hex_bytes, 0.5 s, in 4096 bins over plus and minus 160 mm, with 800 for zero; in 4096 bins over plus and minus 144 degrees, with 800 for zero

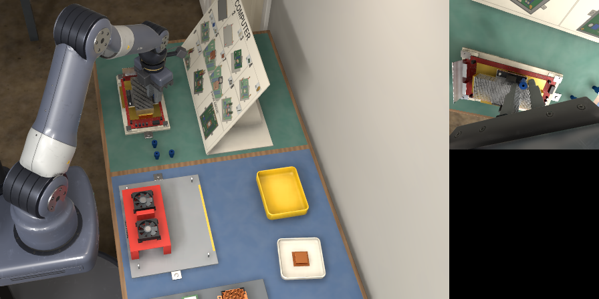R -119 1391 1218, 0 100 -1, 71 0 -71, 20. Base. Camera 2269, 5 80 60, 100 -6 0

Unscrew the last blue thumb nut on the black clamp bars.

81482D7F98008045B1E5B800800800
